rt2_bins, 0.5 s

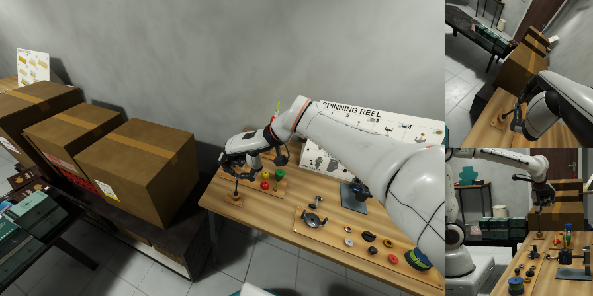R 409 297 130, -3 2 -100, 6 100 2, 5, tips 25 48 154, 26 84 157, 9 63 92, -15 60 81, -31 59 74. Camera 18 190 607, 70 29 -66, 39 -92 0

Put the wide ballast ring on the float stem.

0 128 128 123 128 128 128 254 128 128 128 128 128 128 128 128 128 128 128 128 128 128 128
